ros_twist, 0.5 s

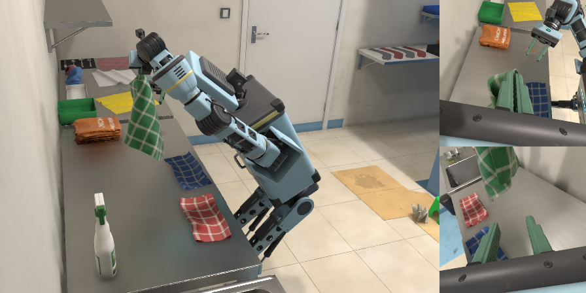R 453 -141 1188, 37 82 -43, 92 -40 1, 40. L 530 69 1391, 5 -79 -62, -100 1 -9, 2. Base. Camera 737 1601 1887, -28 -84 -46, -95 30 3

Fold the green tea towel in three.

right_twist: {linear: {x: 0.000, y: 0.000, z: 0.000}, angular: {x: 0.00, y: 0.00, z: 0.00}}
right_gripper: {position: 0.040}
left_twist: {linear: {x: 0.000, y: 0.000, z: 0.000}, angular: {x: 0.00, y: 0.00, z: 0.00}}
left_gripper: {position: 0.000}
cmd_vel: {linear: {x: 0.000, y: 0.000}, angular: {z: 0.000}}
